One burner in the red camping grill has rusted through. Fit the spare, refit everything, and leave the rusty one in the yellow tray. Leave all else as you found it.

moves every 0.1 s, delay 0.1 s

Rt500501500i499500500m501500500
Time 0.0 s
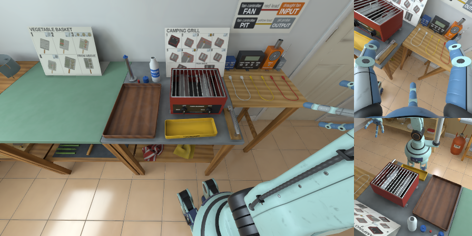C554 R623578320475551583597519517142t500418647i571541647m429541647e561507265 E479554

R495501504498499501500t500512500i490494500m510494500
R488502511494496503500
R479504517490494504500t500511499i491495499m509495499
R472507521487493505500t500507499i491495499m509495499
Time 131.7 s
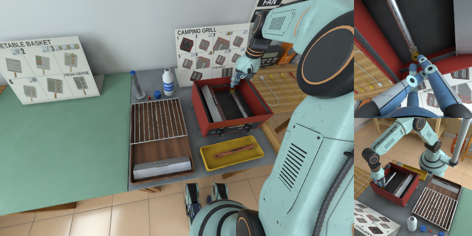C557 R575610371499600500415499552030t500534630i513512655m485508655e560524287 E500557

R501499504500445500500
R501499504500445500500
R500498505500443500500
R498499504501444500500
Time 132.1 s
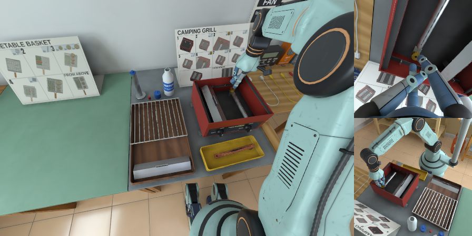C557 R576610373500600500404499471030t500534630i513512655m485508655e560526289 E500557

R497499504501445500500
R497499503500445500500
R497499503500448500500
R498500502500466500500
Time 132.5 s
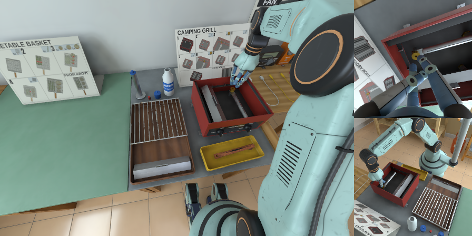C557 R574609374500600500456500410030t500534630i513512655m485508655e560527290 E500557

R499500500
hold
hold
R500509500
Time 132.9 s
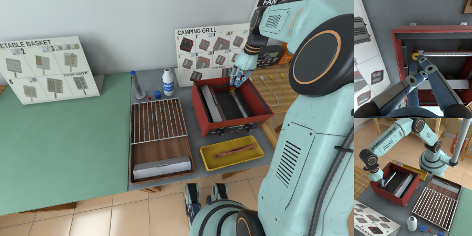C557 R574609374500600500465500406030t500534630i513512655m485508655e560527290 E500557

R500517500
R500517500
R500512500500504500500
R502506499500523500500
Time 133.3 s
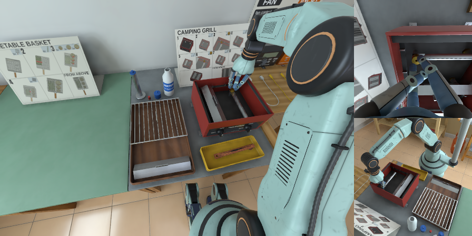C557 R574615374500600500463500407029t500534630i512512655m485508656e560528292 E500557

R503506498500544500500m500499500
R503506498500554500500i501502500
R502505497500556500500i501503500
R501505497500556500500
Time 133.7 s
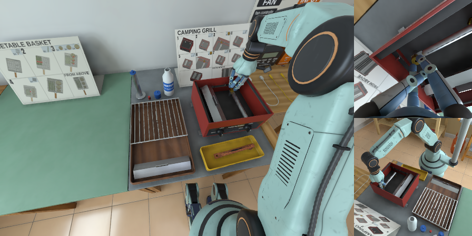C557 R575615373500600500410500456029t500534630i512509655m484509656e561527291 E500557

R501505496500557500500i501504501
R500505496500558500500i499504500m501498499
R499505496500557499500i499505501
R498505497500557499500i501506501m502499499
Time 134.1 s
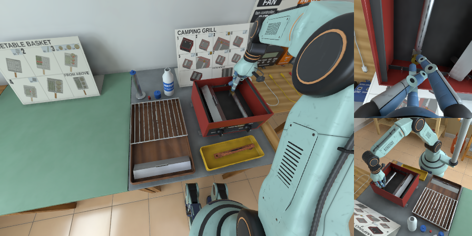C557 R575615371500600500407500538029t500534630i512510655m484508655e560526289 E500557

R497505497500557500500i501506501m502499500
R497506498500557500500i501507501m503499499
R497506499499556500500m503499500
R496506499499557500500i502508501
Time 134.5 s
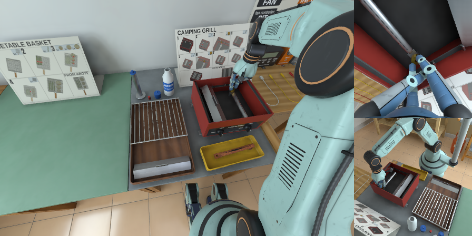C557 R574615370499600500466499594028t500534630i511510655m485507655e560525288 E500557

R495506500499557499500i505509501
R495506501499557499500i503508501m501501500
R496505502500558500500
R496505503500557500500
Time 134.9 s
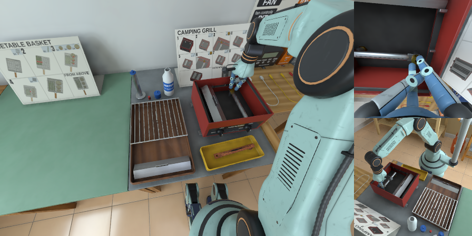C557 R572615370500600501548500588028t500534630i511512655m485507656e559524288 E500557

R497506504499557500500i504507500m501502500
R498506505499556500500i505507500
R499505505499557500500m501502500
R500505505499557500500m501502500
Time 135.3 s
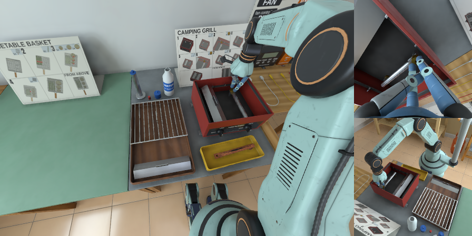C557 R571615372500600500597500523028t500534630i510512655m484508656e559525289 E500557

R501505505500558500500i507507500m501502500
R502505504500557500500
R502505504499557500500i508507500m501502499
R503505504499557500500i506507499
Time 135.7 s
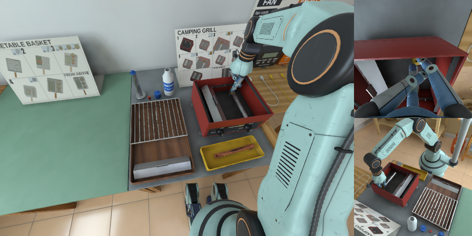C557 R571615374500600500581500442031t500534630i513513654m484509656e559527291 E500557

R504505503500556500500i510509501m502501499
R505504502500557500500i505505501m503500499
R505502502500553500500i503504502m501500500
R504495502500533500500i496496501m501500500
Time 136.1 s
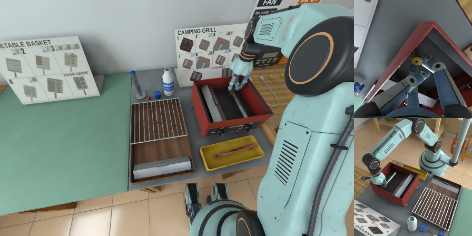C557 R573616374500600500513500401038t500534630i520519655m483511655e560528292 E500557

R502489500500508500500i494494500m504497499
R499490499500478500500i494494500m503497499
R496495499500455500500m501498500
R495498499500446500500
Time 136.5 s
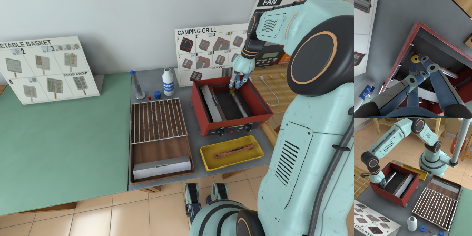C557 R572613374500600500535500406031t500534630i514514656m486508655e560527291 E500557

R496499497500444500500
R497499496500443500500
R498499496500444500500
R499499496500444501500
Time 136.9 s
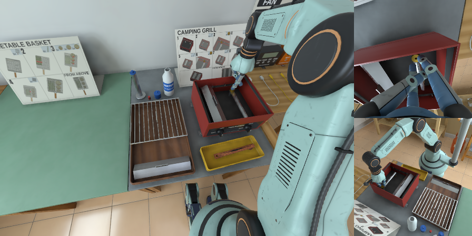C557 R571612373500600500593500464030t500534630i513513656m485508655e559526289 E500557

R500499496500444501500
R501499496500444500500
R501499496500444500500
R502499496500443500500
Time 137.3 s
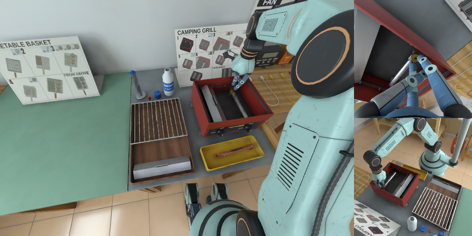C557 R571612371500600500589500545030t500534630i513513656m485508655e559524288 E500557

R503499496500443501500
R504499497500445501500
R504499498500445500500
R504499499500444500500
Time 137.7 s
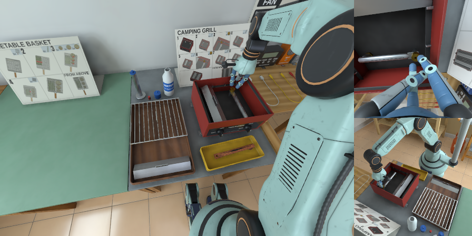C557 R573611370500600500525500597030t500534630i513513656m485508655e559524287 E500557

R504499501500444500500
R504499502500444500500
R504499502500443500500
R504499502500444500500
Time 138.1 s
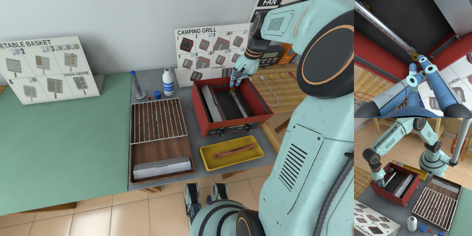C557 R575611370500600500443500582030t500534630i513513656m485508655e560524287 E500557

R503499503500445500500
R502499504500444500500
R501499504500444500500
R500499504500444500500
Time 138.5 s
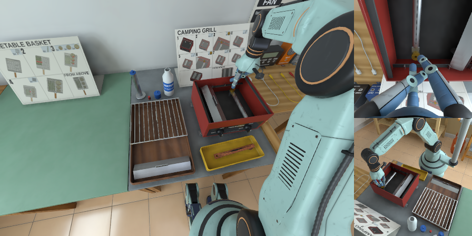C557 R576610372500600500401500514030t500534630i513513656m485508655e560525288 E500557

R500498505500444500500
R499499505500444500500
R497499504501445500500
R496499503501444500500
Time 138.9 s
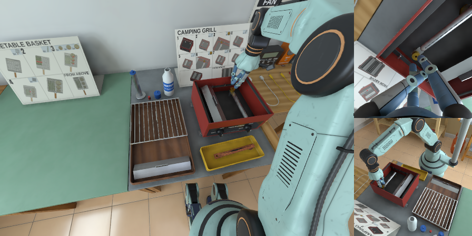C557 R575610374500600500424500435030t500534630i513513656m485508655e560526290 E500557

R497499502500448500500
R498500501500468500500
R499500501500488500500
hold
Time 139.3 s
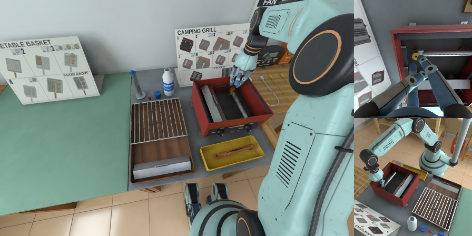C557 R574609374500600500465500406030t500534630i513513656m485508655e560527290 E500557

hold
R500509500
R500517499
R500517500
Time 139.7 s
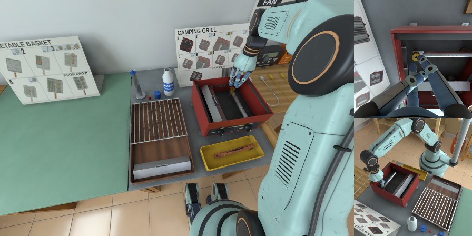C557 R574613374500600500465500406030t500534630i513513656m485508655e560527291 E500557

R501512500500504500500
R502507499500524500500
R503506498500545500500i500499500
R503505497500554500500i501501500
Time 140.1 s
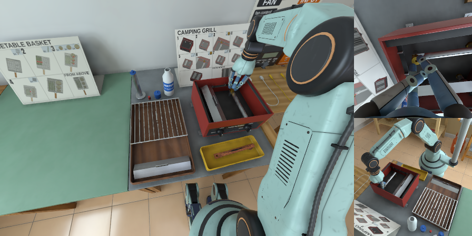C557 R575615374500600500436500423029t500534630i512510655m484509656e560528292 E500557

R502505497500557500500m500499500
R501505497500557500500i501504500
R501505496500556500500i501505501m501498500
R500505496500557500500i500505501
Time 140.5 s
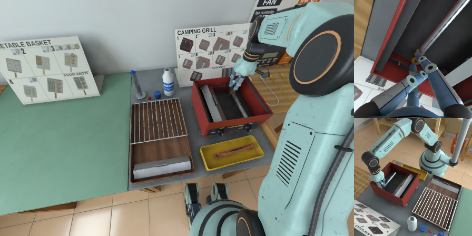C557 R576615372500600500400500496029t500534630i513509655m484509656e561527290 E500557

R499505496500558500500i499506500
R498505497500557500500i501507501m500499500
R497505497500556500500i501508501m499500500
R497505498500557499500i500508501
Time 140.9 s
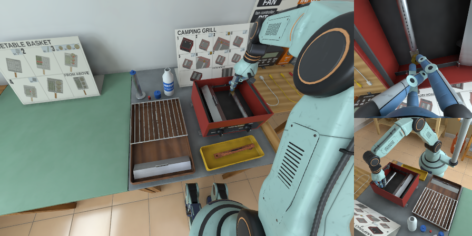C557 R575615370499600500431499572029t500534630i512510655m483507656e560525289 E500557

R496505499499557499500i501508501
R495506500499557500500i501508501m501501499
R496506500500557500500i502508501m502500499
R496505501500557499500i502509501m503500499
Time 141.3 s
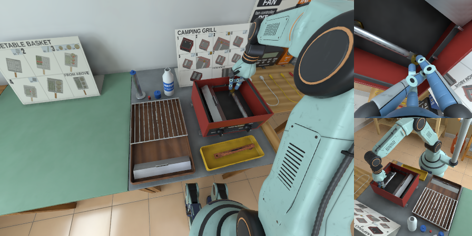C557 R573615370499600501508499600029t500534630i511511655m483507655e560524288 E500557

R496506502499557499500i501508500m503500499
R497506504499557500500i503508501m504500499
R498506504499557500500
R498505504499557500500i504508501m503501500
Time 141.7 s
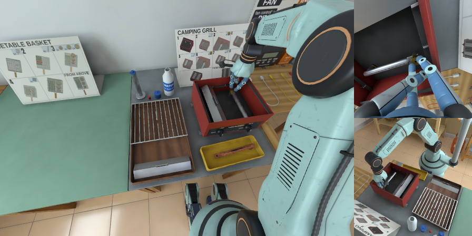C557 R571615371500600500580500561029t500534630i511512655m484507655e559525289 E500557

R499505504499557500500i505508501
R500506505499557500500m503501500
R501505505499557500500
R502505504500557500500i504506501
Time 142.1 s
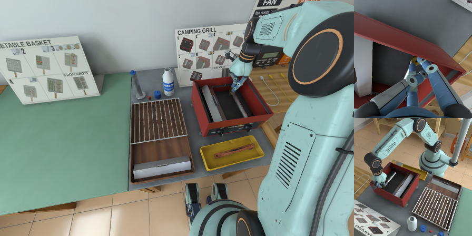C557 R571615373500600500598501481030t500534630i512514655m485507655e559526290 E500557

R503505504500557499500
R504505504499557500500i503505501
R504505503499557500500i503504501m503502500
R505505502500558500500i502504501
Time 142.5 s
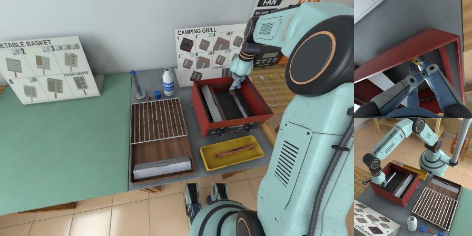C557 R572615374500600500551500414030t500534630i513514655m485508655e559527291 E500557

R505504501500553500500
R503498500500533500500i502504501m501502500
R501493500500510500500i503505501m501501500
R499493499500480500500i503503501m500501500
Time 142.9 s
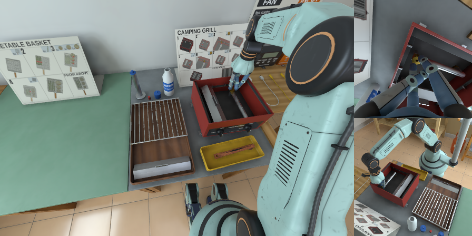C557 R573614374500600500505500400032t500534630i514516656m487509656e560527291 E500557

R497495499500456500500i500498500m499499500
R496498498500445500500i498496499m498499500
R496499498500443500500i497495499m498499500
R497499497500445500500
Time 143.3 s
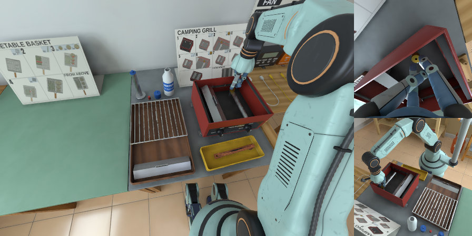C557 R572613374500600500571500429030t500534630i513514655m485508656e559526290 E500557

R498499496500444500500
R499499495500443501500
R499499495499444501500
R500498496500444500500
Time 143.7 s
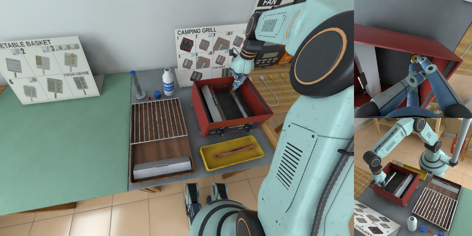C557 R571612372500600500600500506030t500534630i513512655m485508656e559525289 E500557

R501498496500444500500
R503499496500444500500
R504500497500444500500
R504499498500444500500
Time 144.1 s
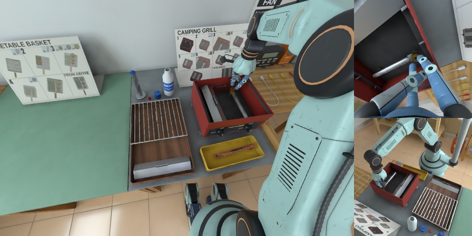C557 R572612370500600500562500579030t500534630i513512655m485508656e559524287 E500557

R504499498500444500500
R504499499500444500500
R504499500500444500500
R504498501500443500500
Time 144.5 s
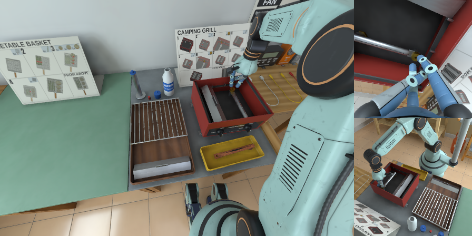C557 R574611370500600501483499599030t500534630i513512655m485508656e559524287 E500557

R504499502500444500500
R504499503500445500500
R503499503499444500500
R502499504500443500500
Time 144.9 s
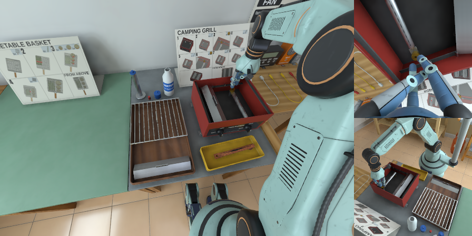C557 R575611371500600500415500553030t500534630i513512655m485508656e560525288 E500557

R501499505500443500500
R500499504500443500500
R499499504500445500500
R499499504501444500500
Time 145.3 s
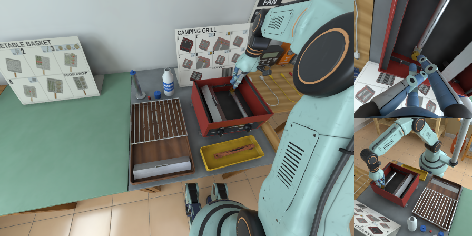C557 R575610373500600500404500472030t500534630i513512655m485508656e560526289 E500557

R498499504501444500500
R497499503500444500500
R496499503500447500500
R497499502500467500500
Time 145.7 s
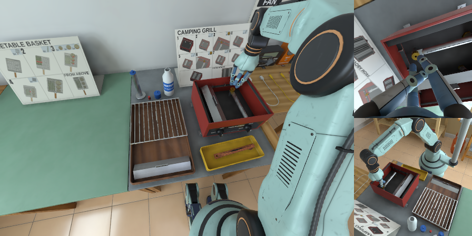C557 R574610374500600500456500410030t500534630i513512655m485508656e560527290 E500557

hold
R500500500500498500500
hold
hold
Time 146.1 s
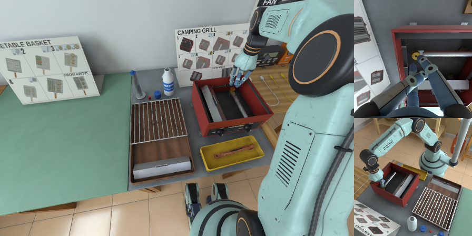C557 R574610374500600500465500406030t500534630i513512655m485508656e560527290 E500557

R500509500
R500517500
R500517500
R501513500500504500500
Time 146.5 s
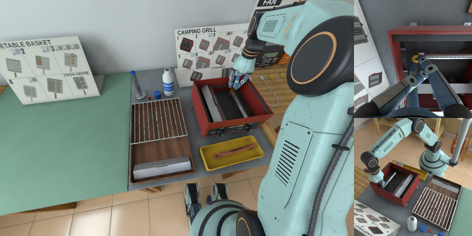C557 R574615374500600500465500406030t500534630i513512655m485508656e560528291 E500557

R502507499500524500500
R503506498500545500500
R503506497500554500500
R502506497500557500500i502504501m501499500
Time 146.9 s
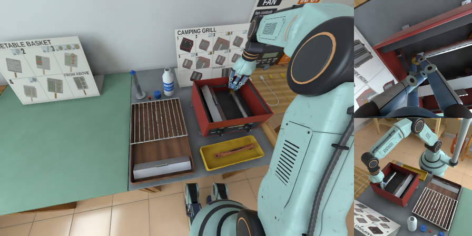C557 R575615374500600500422500438028t500534630i511508655m484509656e560527291 E500557

R501506497500557500500i502506501
R500506496500556500500m502498499
R499506496500557500500i502507501m500499500
R499506496500558500500i503508501
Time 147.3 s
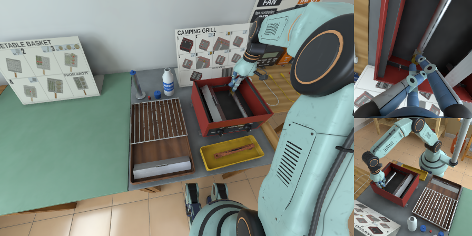C557 R575615372500600500401500517028t500534630i512508655m484508656e560526290 E500557

R498506497500558500500i503509501m502500499
R497506497500557500500m501500500
R496506498500556499500i502509501
R496506499500557499500i501508501m502500499
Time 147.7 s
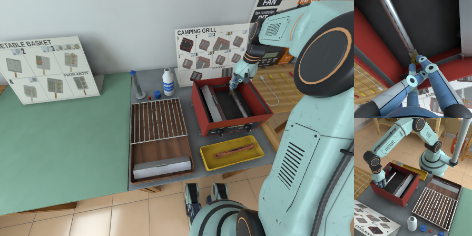C557 R574615370500600500447499585029t500534630i512510654m483507656e560525288 E500557

R496506500500557500500i501508501m500502500
R496506501499556500500i501509501m501502500
R496506502499557500500m502502499
R496506503499558499500m503501499
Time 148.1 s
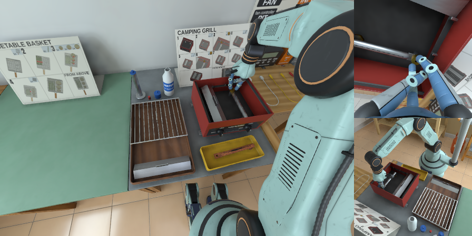C557 R573615370499600500528500596029t500534630i511510654m483507656e559525288 E500557

R497505503499558499500i502509502m503501499
R498505504500556500500i502509502m504501499
R498506504500556500500i504510502m505501499
R499506504499558500500
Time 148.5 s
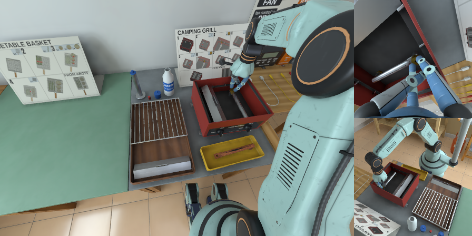C557 R571615371500600501590500543028t500534630i510512655m485508655e559525289 E500557

R500506505499557500500i502507501m505500499
R501506506499556500500
R502506505499557500500i503506501
R503506504499557500500i504506501
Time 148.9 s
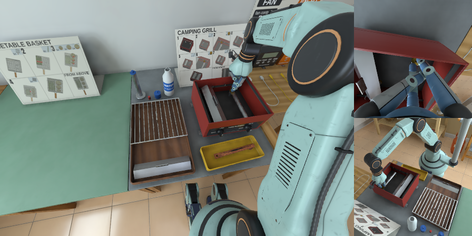C557 R571615373500600501592500461028t500534630i510513655m486508655e559526290 E500557

R504506503499557500500i505506501m503500500
R504506503499557500500i504505501
R505505502500558500500i509508501m502500500
R505504501500553500500i510508501m500501500
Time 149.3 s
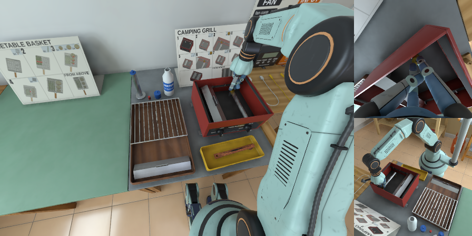C557 R572616375500600500532500405028t500534630i510513655m487508655e560528291 E500557

R503499500500533500500i510508501
R501493500500508500500m499501500
R499493499500480500500i509507501m499501500
R497495498500457500500i503500500m498500500
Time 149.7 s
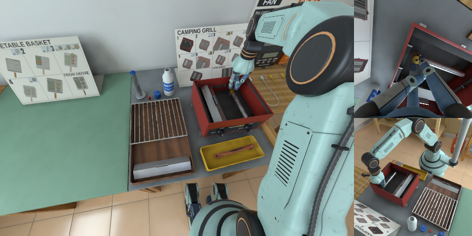C557 R573614374500600500517500402032t500534630i514517656m487508655e560527291 E500557

R496498498500446500500i500497499
R496499498500443500500i499496499
R497499497500444501500i500498500
R498499496500445501500i500499500
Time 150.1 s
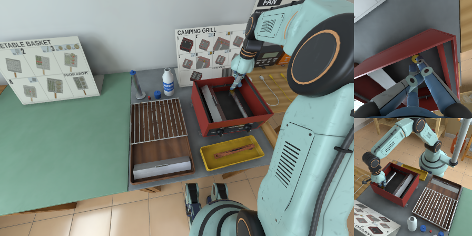C557 R571613373500600500584500446027t500534630i510511655m485508655e559526290 E500557

R499499496500444500500
R499499495500443500500i501500500
R500499495500444500500
R502498496500444500500i501500500
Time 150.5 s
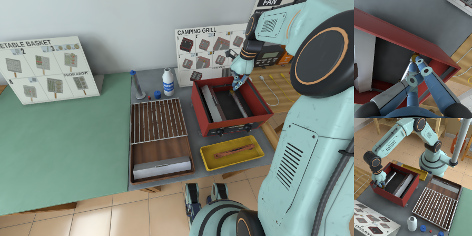C557 R571612371500600501596500527026t500534630i508510655m485508655e559525288 E500557

R503499497500445500500i501500500
R503499497500443500500i505503501
R504499497500443500500
R504499498500444500500
